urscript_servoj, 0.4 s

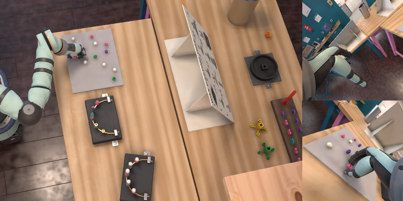R joints 70 68 -54 121 79 -100 107, 537 -210 13, 0 0 -100, 99 -13 0, 22, tips 13 22 105, 21 57 105, 5 57 105. L joints 108 75 -45 104 131 -128 98, 513 226 314, 0 0 -100, -100 0 0, 81, tips 13 10 103, 18 -89 104, 3 -90 105. Torso joints 162. Base. Camera 340 -1145 1874, 21 32 -92, 93 -34 9
servoj([1.2268, 1.1919, -0.9475, 2.1196, 1.3752, -1.7367, 1.8672]) # right
rq_move(184) # right
set_thumb([0.013, 0.022, 0.105]) # right
set_index([0.021, 0.057, 0.105]) # right
set_middle([0.005, 0.057, 0.105]) # right
servoj([1.8909, 1.3143, -0.7860, 1.8190, 2.2878, -2.2307, 1.7187]) # left
rq_move(0) # left
set_thumb([0.013, 0.010, 0.103]) # left
set_index([0.018, -0.089, 0.104]) # left
set_middle([0.003, -0.090, 0.105]) # left
set_torso([0.162])
set_base([0.000, 0.000, 0.0000])

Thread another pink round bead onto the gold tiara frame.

servoj([1.2229, 1.1907, -0.9486, 2.1191, 1.3698, -1.7332, 1.8663]) # right
rq_move(214) # right
set_thumb([0.013, 0.029, 0.105]) # right
set_index([0.020, 0.053, 0.105]) # right
set_middle([0.005, 0.052, 0.105]) # right
servoj([1.8905, 1.3133, -0.7862, 1.8177, 2.2868, -2.2307, 1.7181]) # left
